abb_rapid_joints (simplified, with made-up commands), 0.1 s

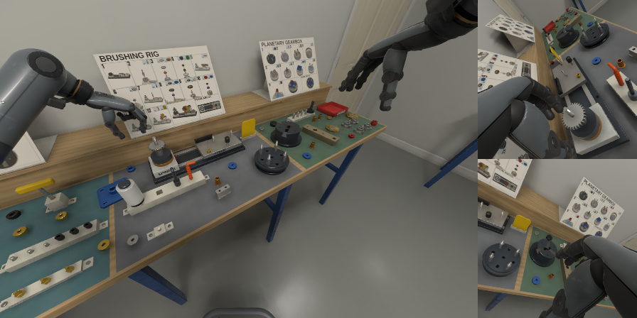R joints 88 103 -50 119 104 -80 34, 510 -292 1209, 0 0 -100, 99 17 0, 96, tips 17 -13 122, 29 106 123, 6 107 125, -18 107 121. L joints 39 73 -8 97 99 -85 -25, 585 351 1062, 4 0 -100, -63 78 -2, 45, tips 17 -15 124, 26 -77 125, 6 -76 125, -13 -40 67. Torso joints 583. Base. Head 0 42. Camera 134 -1 1344, 74 0 -67, 0 -100 0
T_ROB_R: MoveAbsJ [87.7,102.6,-50.1,118.5,103.6,-79.9,33.5], v10, fine, tool0;
T_ROB_R: g_MoveTo 96.0;
T_ROB_R: Set_thumb [16.9,-12.6,122.0];
T_ROB_R: Set_index [29.1,106.0,123.5];
T_ROB_R: Set_middle [5.6,106.9,124.6];
T_ROB_R: Set_ring [-18.0,106.8,121.1];
T_ROB_L: MoveAbsJ [39.4,73.3,-7.7,96.7,98.5,-85.5,-24.9], v10, fine, tool0;
T_ROB_L: g_MoveTo 45.1;
T_ROB_L: Set_thumb [16.7,-14.7,123.9];
T_ROB_L: Set_index [26.2,-76.7,124.9];
T_ROB_L: Set_middle [5.6,-75.9,125.1];
T_ROB_L: Set_ring [-13.1,-40.2,66.8];
Set_torso [582.7];
Set_base [0.0,0.0,0.0];
Set_head [0.1,42.0];

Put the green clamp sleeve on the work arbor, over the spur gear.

T_ROB_R: MoveAbsJ [87.6,102.6,-50.2,118.5,103.6,-79.8,33.4], v20, fine, tool0;
T_ROB_L: MoveAbsJ [25.6,80.1,1.8,101.3,98.9,-80.6,-19.1], v600, fine, tool0;
T_ROB_L: g_MoveTo 40.5;
T_ROB_L: Set_thumb [16.7,-17.8,123.9];
T_ROB_L: Set_index [26.4,-74.2,124.9];
T_ROB_L: Set_middle [5.6,-74.8,125.0];
T_ROB_L: Set_ring [-13.6,-40.2,67.1];
Set_head [0.2,42.0];
